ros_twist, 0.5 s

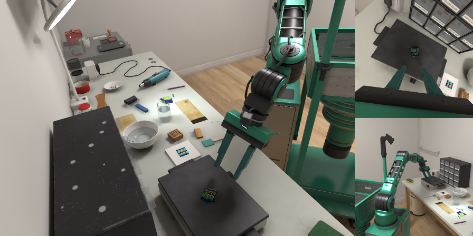R 370 778 114, 30 30 -91, 91 -38 17, 56. Camera 272 1289 671, 35 -74 -57, -93 -37 -9

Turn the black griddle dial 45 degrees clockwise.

twist: {linear: {x: -0.060, y: -0.115, z: -0.066}, angular: {x: 0.00, y: -0.40, z: -0.43}}
gripper: {position: 0.056}
